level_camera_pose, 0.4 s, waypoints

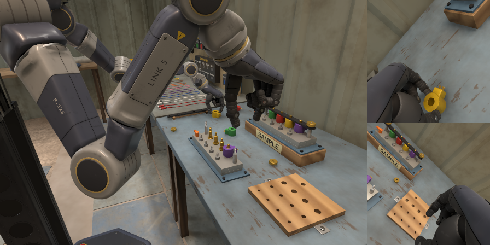R 113 172 393, 0 100 0, 88 0 48, 22, tips 15 21 124, 15 73 125, 7 44 74, -10 40 66, -21 39 59. L 131 396 998, 0 100 0, -100 0 -4, 14, tips 15 -27 124, 15 -68 125, 7 -44 71, -10 -40 63, -21 -39 57. Base. Camera 425, -2 41 91, 100 5 0
R528543348500600500588500548022t500500500i500500500m500500500r500500500l500500500 L533599499500600500400500496014t500500500i500500500m500500500r500500500l500500500 B500500500

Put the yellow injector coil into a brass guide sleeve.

R528543348500600500587500549022i500499500m500500499l501500499 L533588497500600500400500495000t501484496i502515496m500500495r500500496l500500497
